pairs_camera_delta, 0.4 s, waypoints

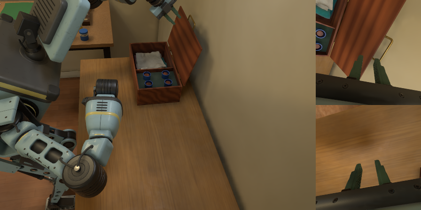R -190 83 1008, -7 67 74, -17 -74 65, 32. L 81 -395 1132, 61 39 69, 69 -69 -22, 26. Base. Camera 959, 7 -66 -74

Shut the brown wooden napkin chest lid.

R: position x=+0 y=+0 z=+0 | L: position x=+39 y=-34 z=+9 rotation rx=+9.1 ry=+13.0 rz=+5.4 | base forward=+0 left=+0 turn_left=+0.0
